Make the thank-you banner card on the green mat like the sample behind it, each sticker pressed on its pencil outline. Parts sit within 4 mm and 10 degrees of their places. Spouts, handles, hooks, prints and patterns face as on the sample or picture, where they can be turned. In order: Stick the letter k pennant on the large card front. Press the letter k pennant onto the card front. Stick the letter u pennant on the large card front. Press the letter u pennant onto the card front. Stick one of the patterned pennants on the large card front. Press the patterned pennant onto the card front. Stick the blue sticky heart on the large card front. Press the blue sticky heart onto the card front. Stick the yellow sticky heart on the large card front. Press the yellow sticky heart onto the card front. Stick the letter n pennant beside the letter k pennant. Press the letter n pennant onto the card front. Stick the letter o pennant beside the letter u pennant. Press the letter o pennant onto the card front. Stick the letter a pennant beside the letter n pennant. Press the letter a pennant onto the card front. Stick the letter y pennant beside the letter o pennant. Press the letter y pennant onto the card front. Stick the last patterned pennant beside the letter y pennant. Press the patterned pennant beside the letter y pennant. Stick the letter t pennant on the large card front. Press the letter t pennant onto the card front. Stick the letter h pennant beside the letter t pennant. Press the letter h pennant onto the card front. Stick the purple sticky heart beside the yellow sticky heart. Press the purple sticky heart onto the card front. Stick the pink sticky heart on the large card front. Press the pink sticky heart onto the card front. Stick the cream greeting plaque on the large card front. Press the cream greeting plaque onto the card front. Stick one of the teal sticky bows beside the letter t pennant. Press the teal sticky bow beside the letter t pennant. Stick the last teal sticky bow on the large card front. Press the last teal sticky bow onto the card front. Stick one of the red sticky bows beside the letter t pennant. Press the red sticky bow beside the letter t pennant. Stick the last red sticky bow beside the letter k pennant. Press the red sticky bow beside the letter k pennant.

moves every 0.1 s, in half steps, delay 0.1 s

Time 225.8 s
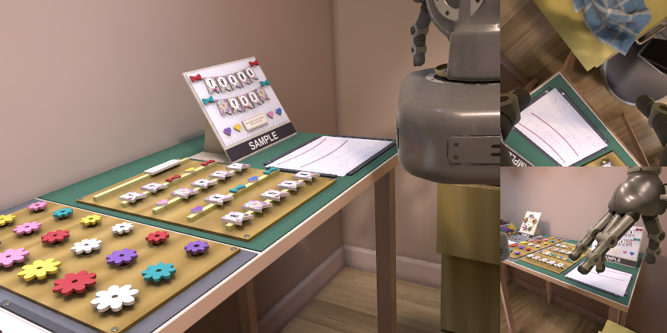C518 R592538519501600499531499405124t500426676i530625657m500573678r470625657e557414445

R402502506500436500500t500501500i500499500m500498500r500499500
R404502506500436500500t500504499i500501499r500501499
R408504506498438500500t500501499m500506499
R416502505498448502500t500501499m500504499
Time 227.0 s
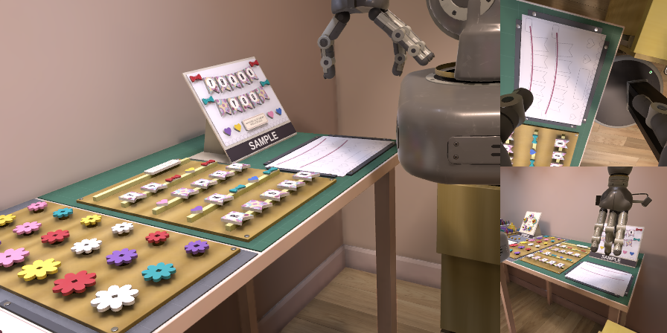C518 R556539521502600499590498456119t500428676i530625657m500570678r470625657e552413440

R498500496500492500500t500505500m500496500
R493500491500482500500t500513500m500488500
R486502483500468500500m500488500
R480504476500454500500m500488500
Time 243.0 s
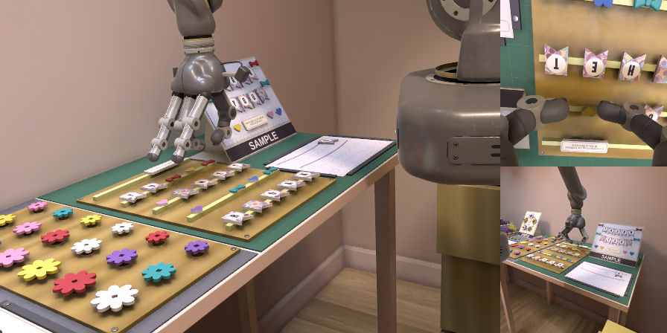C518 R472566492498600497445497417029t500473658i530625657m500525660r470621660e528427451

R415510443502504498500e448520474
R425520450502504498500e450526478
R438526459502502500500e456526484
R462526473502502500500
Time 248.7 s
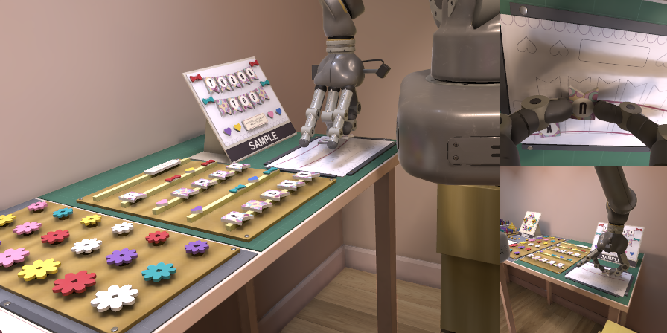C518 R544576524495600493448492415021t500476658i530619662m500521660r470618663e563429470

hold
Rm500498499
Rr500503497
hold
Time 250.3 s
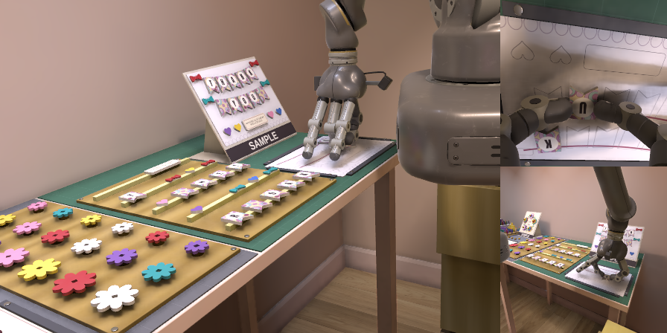C518 R545581524495600494448492415022t500476658i530621661m500521660r470617663e563431473

Ri500501499m500504500r500502499
Ri500502498r500503497
Ri500503497r500505496
Ri500503497
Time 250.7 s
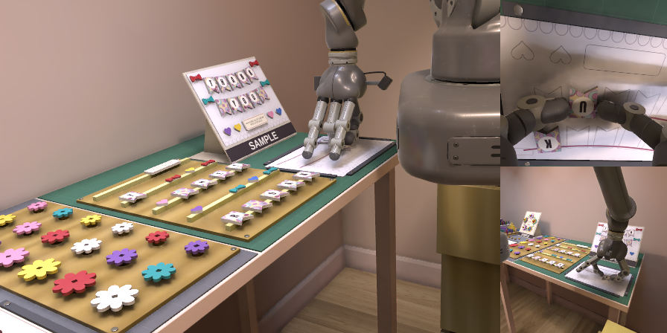C518 R545581524495600494448492415029t500473658i530621660m500525660r470618663e563431473

hold
Rr500505496
Ri500501499r500504496
hold
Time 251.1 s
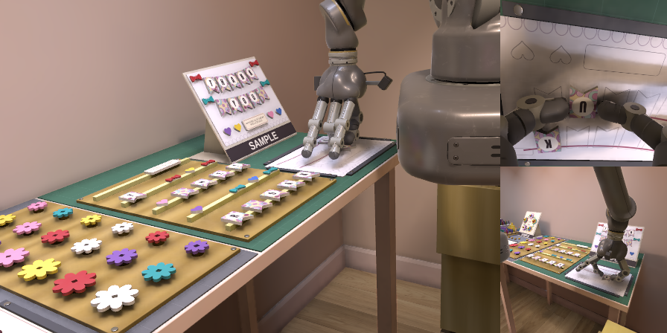C518 R545581524495600494448492415030t500472658i530624657m500525660r470622659e563431473

hold
R500492500498500500500
R498484498496500502500
R493486487494500503500e499494492
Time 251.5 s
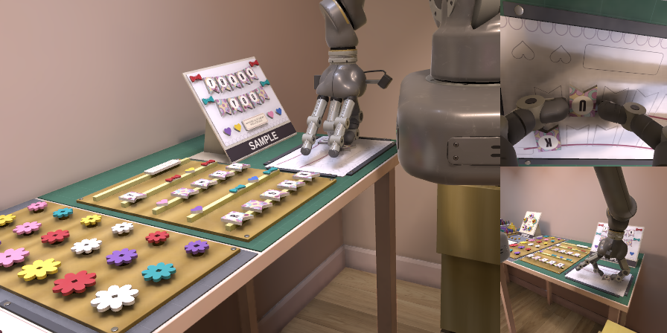C518 R545580524495600493448491415030t500472658i530624657m500525660r470625657e563431473

R488492475492500503500e495494492
R483500471
R488506477
R493512487
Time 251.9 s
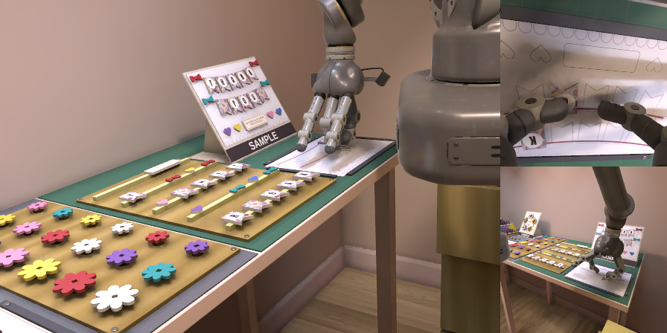C518 R542579519494599489448487416030t500472658i530624657m500525660r470625657e562430471

R498514496
R500512500
R500514500
hold
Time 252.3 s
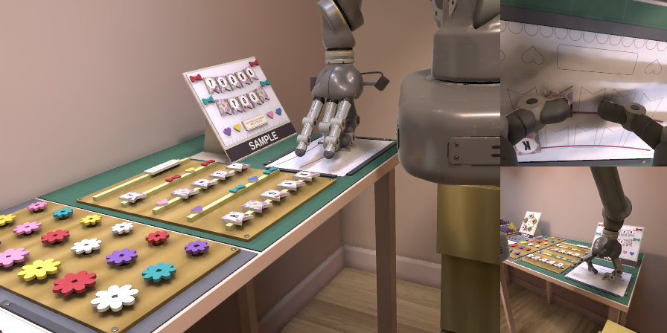C518 R541580519494599490448488416029t500473656i530624657m500525660r470625657e562430472

hold
Rt500497503
Rt500497504
R498508496t500496504
R500498496t500496505
R498486496t500497503m500499500
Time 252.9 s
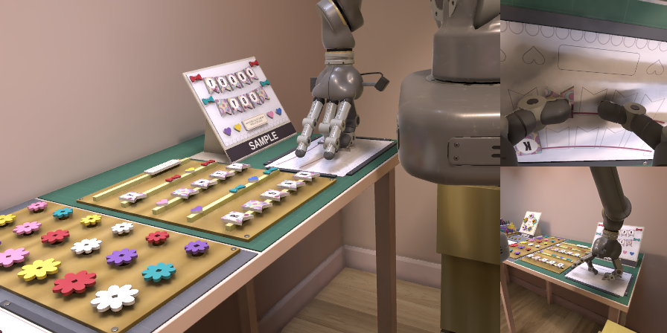C518 R541580519494599490448488416028t500474656i530624657m500525660r470625657e561430472

R491466493t500499502m500499500
R479448486t500501500m500500499
R453446470t500501499m500501500
R432456454500500500500m500501500
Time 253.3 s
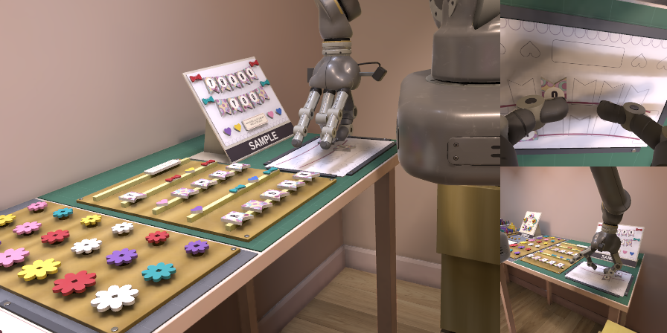C518 R539573517493599489448487416030t500472659i530624657m500524660r470625657e562426467

R419470443t500501499
R414482439502502498500
R413492441504502498500
R412498439504502498500
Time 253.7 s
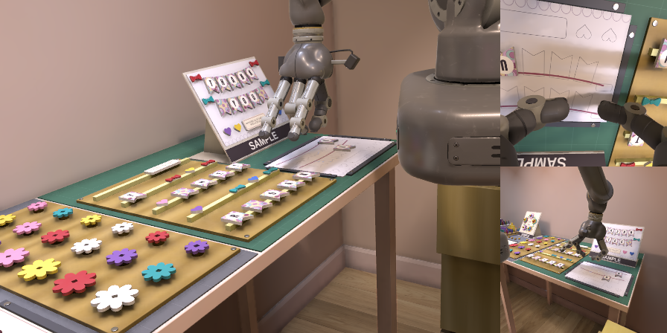C518 R522566505494599491447489416029t500473658i530624657m500525660r470625657e555421457

R412498439
R412500439502502498500
R410500439504504498500
R410500439506504497500
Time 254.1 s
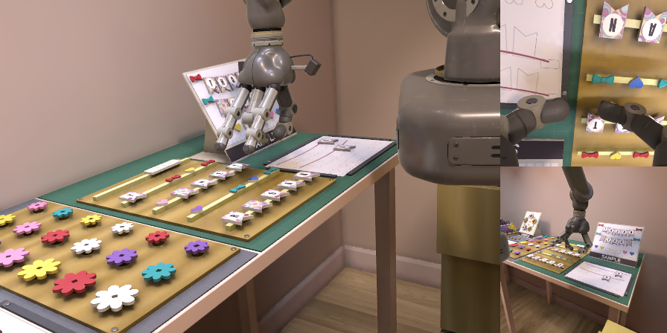C518 R503566492496600493445492417029t500473658i530624657m500525660r470625657e546419450

R412500439
R414502439504502498500
R414506439504504498500
R415510441504502500500
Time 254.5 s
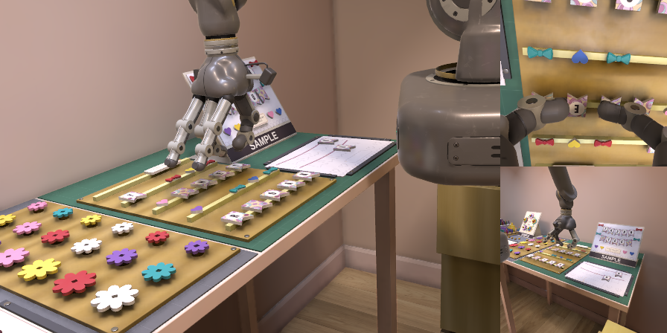C518 R483566478498600497443497418029t500473658i530624657m500525660r470625657e535420444

R423520448502502500500
R438526457502502500500
R461526471502500500500
R483522487502500500500
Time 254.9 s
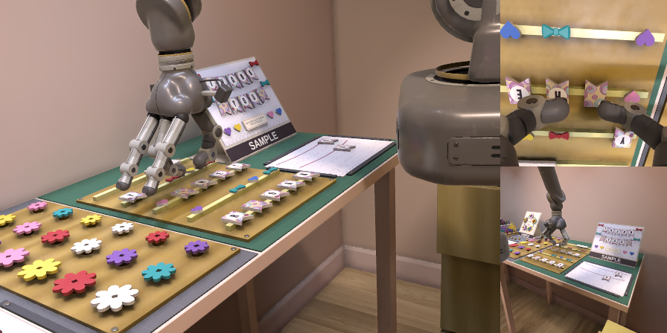C518 R466570467500600499441499419029t500473658i530624657m500525660r470625657e523425440

R496512498
hold
R500500500
hold
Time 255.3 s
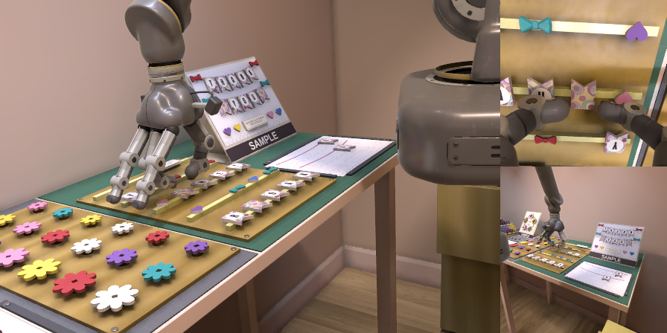C518 R464573465500600500441500419029t500473658i530624657m500525660r470625657e520427439

R500502500
R500508500
R500516500
R500520500
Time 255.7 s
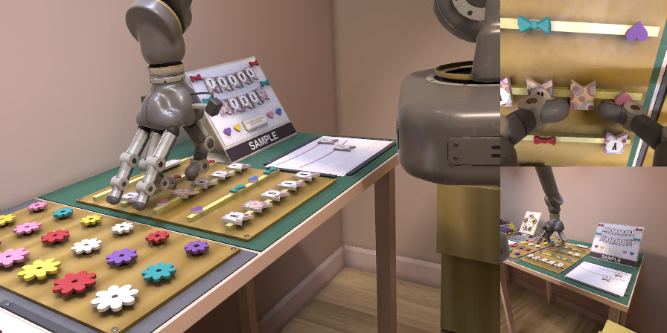C518 R464574465500600500441500419029t500473658i530624657m500525660r470625657e520427440

R500518500
R500514500
R500508500
hold
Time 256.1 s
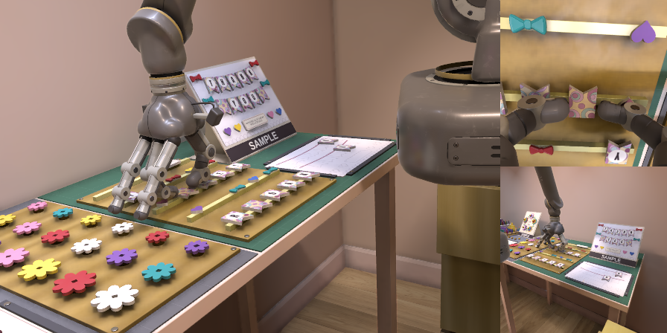C518 R464578465500600500441500419029t500473658i530624657m500525660r470625657e518429441

hold
Rt500504500m500496500
Rt500501499i500499501m500498499r500499501
Rt500503499i500495505m500495498r500494505
Rt500503499i500493506m500495498r500493506
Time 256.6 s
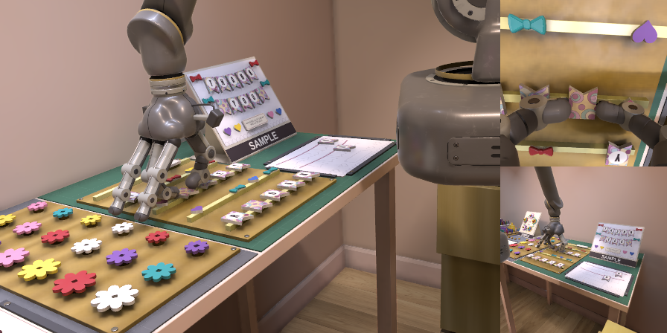C518 R464578465500600500441500419025t500475657i530624657m500523660r470624657e517429441

Rt500503499i500493506r500492506
Rt500503499i500492506r500492506
Rt500504499i500492506m500496499r500492506
R500500500498506502500i500492506r500492505
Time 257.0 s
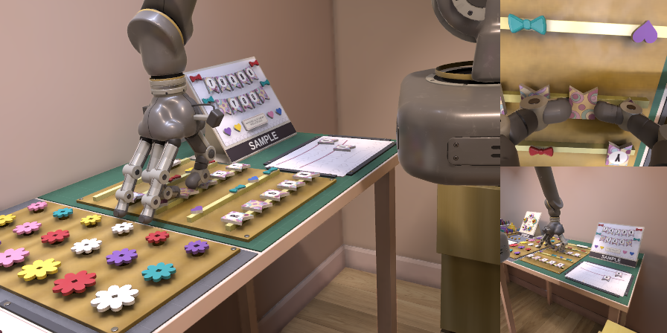C518 R464578465500600500441500419023t500475658i530616664m500521659r470615664e517429441

R500500500498512502500i500492505r500492505
R500500500496514502500i500492505m500495498r500492505
R500498500494512503500i500493504r500492505
R500498500496506502500t500504498i500492504m500495498r500492505
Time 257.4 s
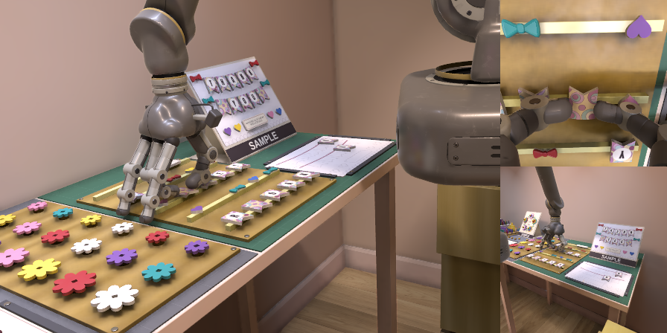C518 R464578465499600498435498424021t500476658i530606671m500520659r470606670e518429442

Rr500491504
R500500500t500503499i500495502r500494503
Rm500497499r500498501
Ri500501499m500498500r500504498
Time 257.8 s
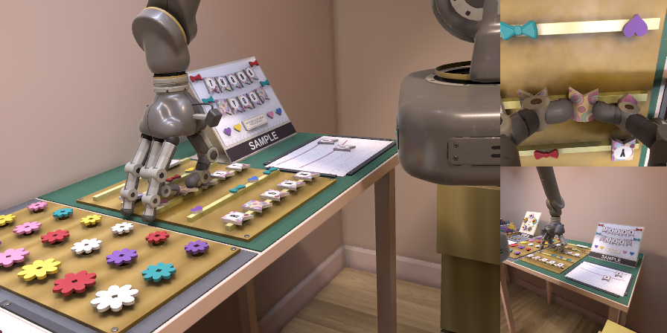C518 R464578465498600497434496425019t500477657i530599674m500519659r470597675e519429443

R500494500t500501500i500506497m500499500r500507496
R502484500i500509495m500499500r500510495e505490488
R508472505i500511494m500499500r500511494
R517462513i500510494m500499500r500511494
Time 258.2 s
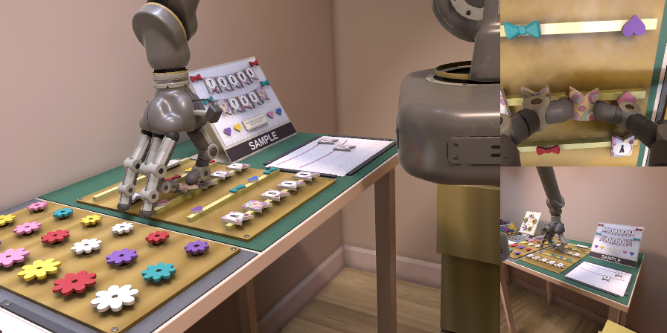C518 R464575465498600497434496425020t500477658i530605671m500520660r470605671e519428442

R539460531i500509494m500499500r500509494
R560464547500498500500t500500499i500508495m500499499r500508494
R573476558i500507495m500499499r500506495
R576486564498496500500i500505496r500505496
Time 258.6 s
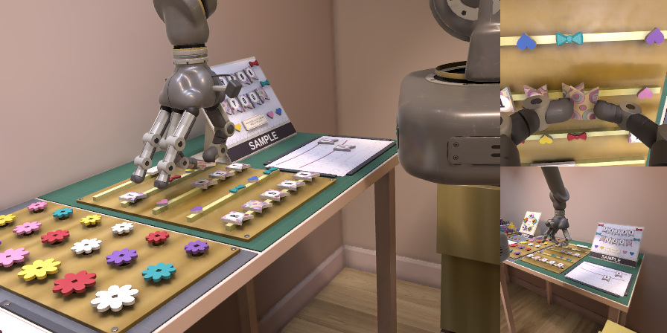C518 R474567473497600497435496425021t500477658i530617664m500521660r470616664e528423441

R578492564498496500500t500501500i500504496
R580496563500494500500i500504496m500497499r500501499
R582500561500494500500t500502500i500504497m500496498r500497502
R580500563498494500500i500503498r500495504
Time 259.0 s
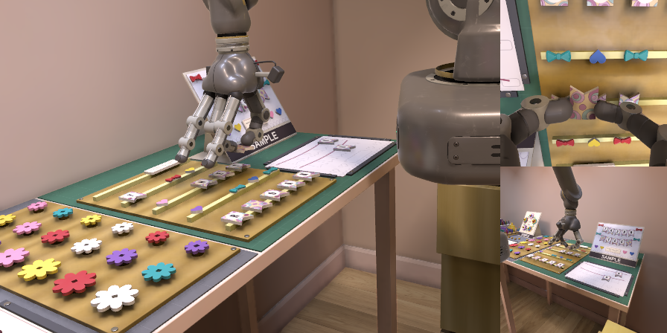C518 R492566487497600496438495422022t500476658i530616664m500521660r470619662e538420446

R580500565498492500500i500502498r500494504
R580500563498492500500m500497499
R578500564500492500500m500498499
R578500564500492500500i500497502
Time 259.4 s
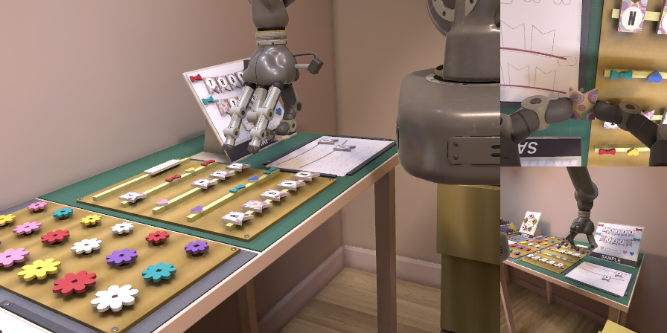C518 R510566501496600494443493418021t500476658i530617663m500520660r470613666e547420453

R580500563498492500500r500502499
R582500563498492500500i500498502
R582504563500492500500t500501499i500501500m500499499r500503498
R580508563500492500500r500502498
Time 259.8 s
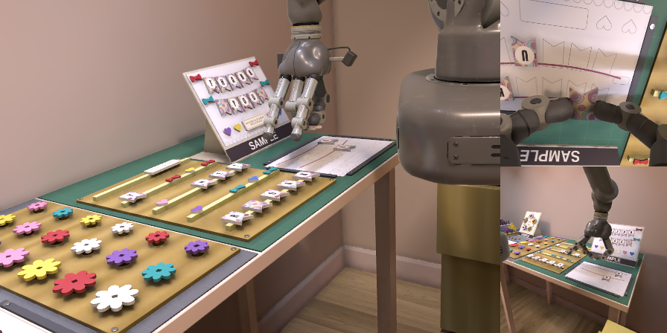C518 R525566514496600493447492415021t500476658i530615665m500520660r470614665e556422460

R578514562498494500500i500502498r500503498
R573522560500494500500i500503497m500497499r500502499
R562534549500496500500t500502499i500503498r500499501
R545542536500496500500i500503498m500496499r500496503
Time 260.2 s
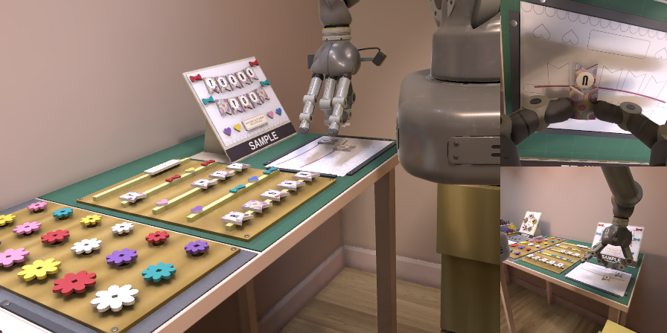C518 R544570529496600492453490412021t500476658i530615665m500521659r470617663e563427469

R526538520i500502498r500494504
R509528507i500499500
hold
R498502500i500503498m500498499
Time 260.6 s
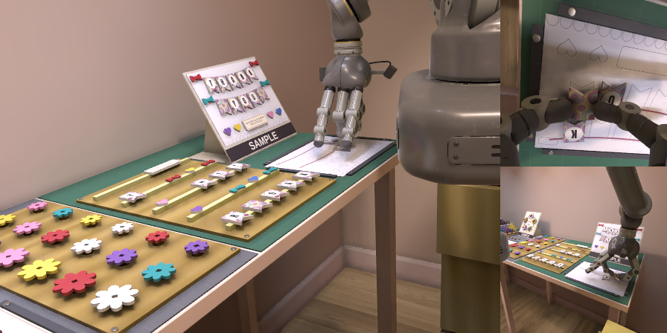C518 R549578533495599491454490412020t500476658i530613667m500520660r470612667e566433476

R500500500i500506495m500499499r500502499
Rt500501500i500507494r500504498
Ri500506495m500499500r500505497
R500506502i500506495r500503497
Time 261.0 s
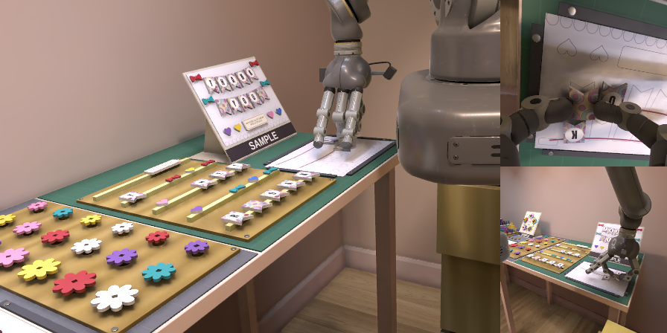C518 R549578533496600491454490412021t500476658i530614666m500521660r470615665e566433476

R502512504t500502499m500498499r500503497
R502514502r500501499
R500512500m500498499
R500508500t500501499i500505496
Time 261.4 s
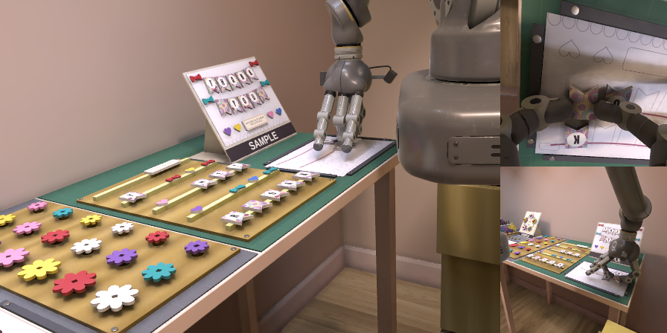C518 R550580533496600491454490412021t500476658i530616665m500521660r470618663e566435477

R500504500500498500500t500502499
Ri500504497
Rt500501499i500501499r500499501
Rt500501500i500498501m500499500r500499500
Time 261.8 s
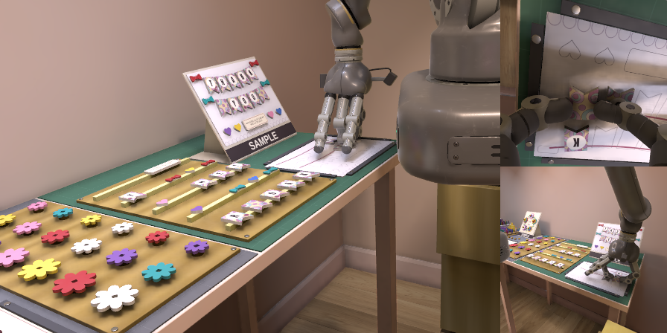C518 R550581533496600491455490411021t500476658i530620661m500521660r470617663e566436478

Rt500499500i500498502m500501500r500500499
R500500500t500497500m500502500r500501499
Rt500496500i500498502m500504500
Ri500501499r500502499
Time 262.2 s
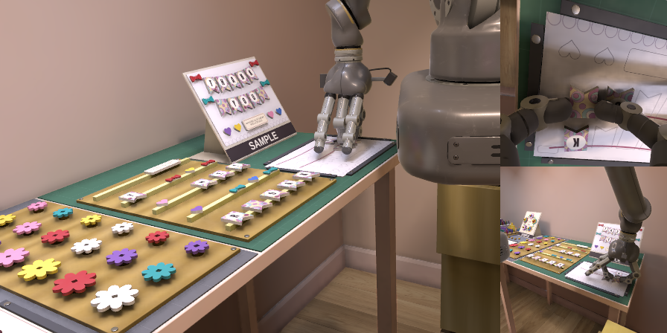C518 R550581533496600491455490411024t500475658i530618663m500522660r470617663e566436478

Ri500504497m500503500r500504497
Ri500506495r500505496
Ri500505496r500505496
Ri500505496r500504497
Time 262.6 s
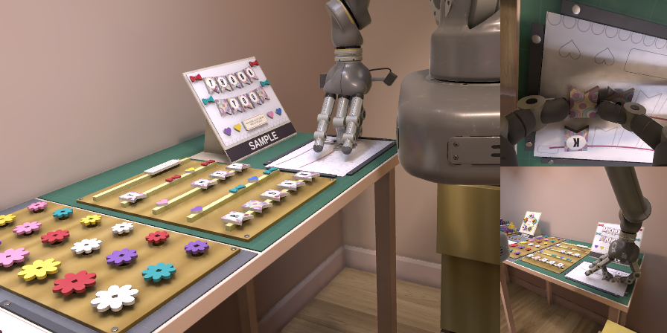C518 R550581533496600491455490411029t500473658i530619662m500525660r470620660e566436478

Ri500503497
Ri500503497r500501499
Ri500503497
Ri500504496
R500492500
R498484498
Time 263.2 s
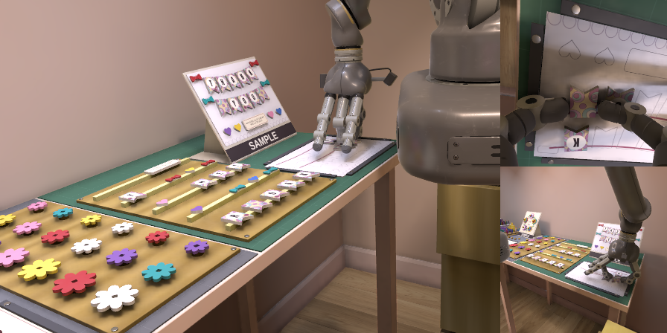C518 R550581533496600491455490411030t500472658i530621660m500525660r470624657e566436478

R493484485496500502500i500505496
R487492469494500505500
R487502469496500502500i500503497
R490506475
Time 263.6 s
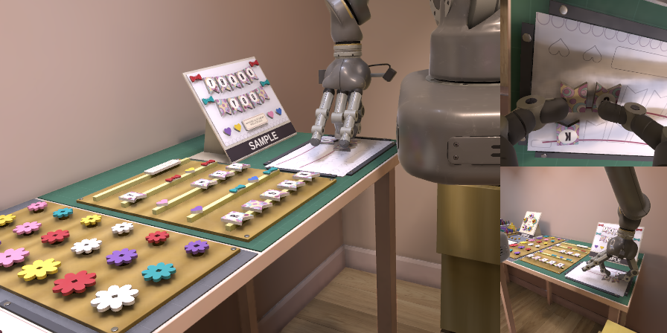C518 R548578530494599489455488412030t500472658i530624657m500525660r470625657e567433476

R493510487
R497512494e490506505
R500512500
R500514498
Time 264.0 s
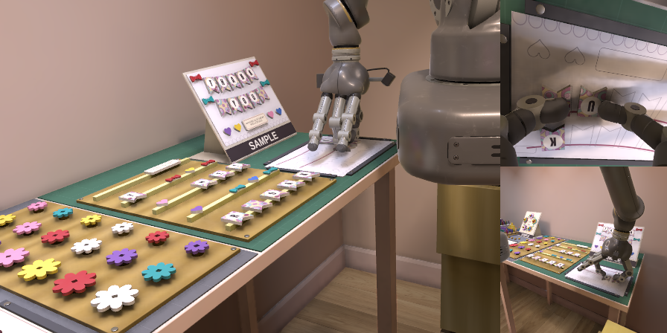C518 R546580526494599489455487412030t500473657i530625657m500525660r470625657e565433476

hold
hold
Rt500498503
Rt500497503
Rt500497504
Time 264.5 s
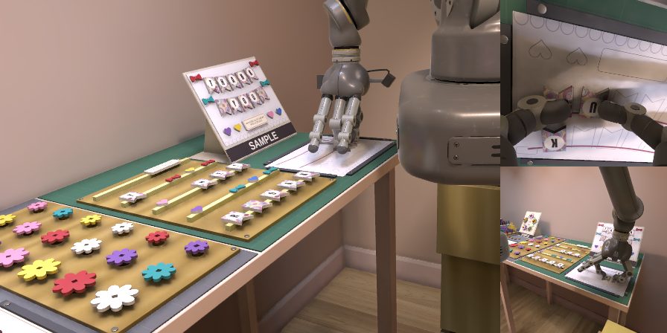C518 R547580527494599490455488412028t500474656i530625657m500525660r470625657e565433476

R498500496
R497486494t500501503m500496500
R491466491t500501501m500499500
R480448482t500503499i500497503m500496499r500497502
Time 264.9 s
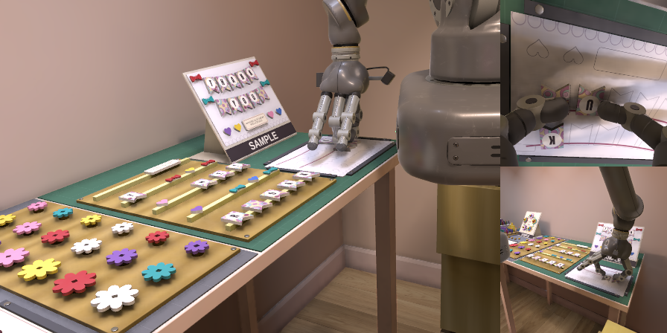C518 R546578526494599489455488412028t500473659i530625657m500524660r470625657e565432475

R458446459500502500500t500503498i500493506m500497499r500493506
R439456439t500500499i500500501m500499500r500501499
R428470428502504498500t500502499i500498501m500498499r500499501
R423482424502506498500t500502501i500504496m500499501r500504496
